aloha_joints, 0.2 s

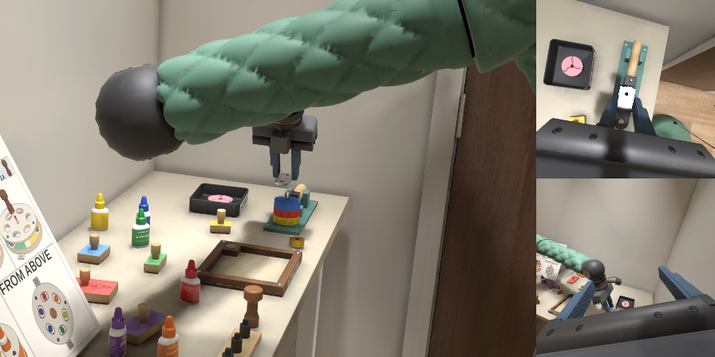R joints 11 23 -2 136 63 -57 142, 657 -156 407, 65 76 -7, 72 -59 36, 110. L joints 62 36 -81 106 -119 64 13, 753 13 110, 22 -34 -91, -83 -55 0, 25. Torso joints 843. Base. Camera -375 1158 580, 69 -67 -29, -68 -73 7
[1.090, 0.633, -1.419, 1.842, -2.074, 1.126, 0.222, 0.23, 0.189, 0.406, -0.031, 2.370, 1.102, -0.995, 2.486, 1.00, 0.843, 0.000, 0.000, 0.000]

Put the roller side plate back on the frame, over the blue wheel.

[1.083, 0.578, -1.424, 1.790, -2.091, 1.122, 0.227, 0.00, 0.188, 0.406, -0.031, 2.372, 1.102, -0.995, 2.486, 1.00, 0.843, 0.000, 0.000, 0.000]
